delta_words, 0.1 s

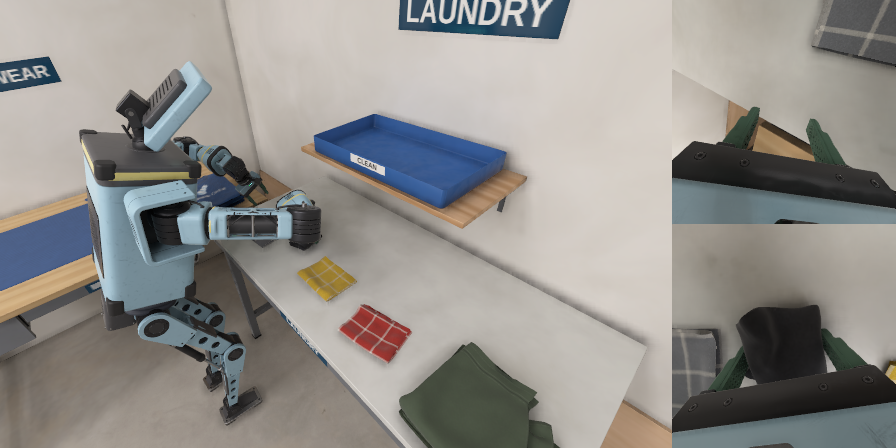R -171 840 1062, 17 95 27, 84 0 -54, 94. L -398 785 1303, 30 91 29, -64 41 -65, 66. Base. Camera 860, -3 59 80, 100 6 0

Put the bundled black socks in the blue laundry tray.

R right 0 tipaway 0 close 4 L right 0 tipaway 0 B500500500
